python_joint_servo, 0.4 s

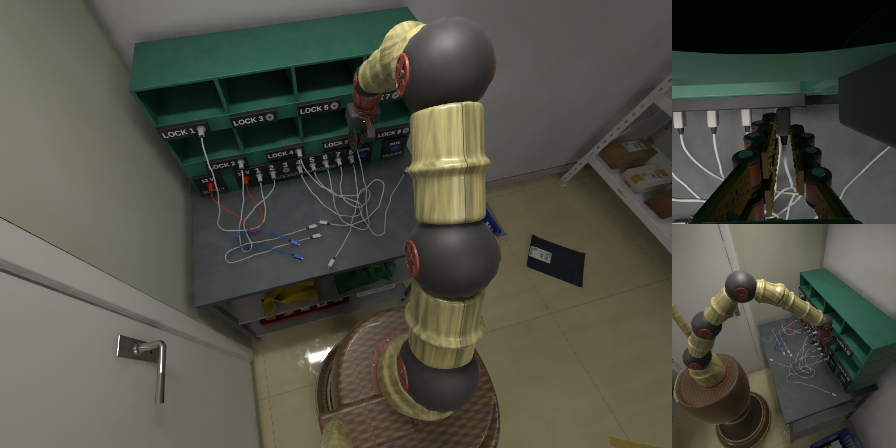R joints 7 33 7 90 3 37 -10, 732 -82 971, 22 0 -98, 0 -100 0, 12. Torso joints 221. Base. Camera 43 173 1696, 48 -13 -87, -26 -97 0
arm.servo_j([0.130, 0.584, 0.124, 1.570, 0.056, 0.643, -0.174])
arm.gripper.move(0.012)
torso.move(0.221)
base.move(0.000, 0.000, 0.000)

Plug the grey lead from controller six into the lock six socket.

arm.servo_j([0.128, 0.611, 0.113, 1.529, 0.057, 0.656, -0.172])
arm.gripper.move(0.000)
